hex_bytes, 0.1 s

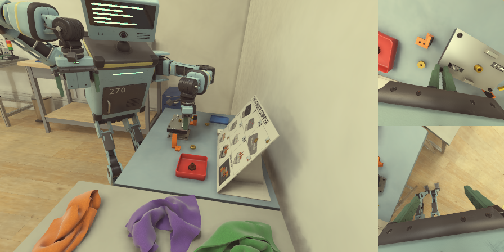R -395 237 720, 0 100 0, -79 0 -61, 110. L 11 440 874, 0 100 0, -10 0 100, 9. Base. Camera 531, 3 45 89, 100 -7 0

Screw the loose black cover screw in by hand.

8008008008008008000008008008008017FFAC1FF2800800800
